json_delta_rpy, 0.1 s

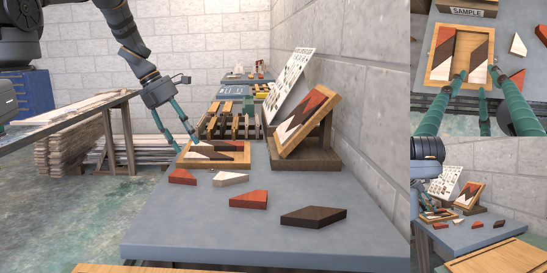R 540 303 71, 43 -17 -88, 36 -87 34, 62. Base. Camera 385 -559 338, 22 93 -28, 97 -25 -4

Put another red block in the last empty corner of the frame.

{"arm": {"position": {"x": -8.7, "y": -19.0, "z": -0.3}, "rotation": {"roll": 3.9, "pitch": 3.2, "yaw": -6.7}}}
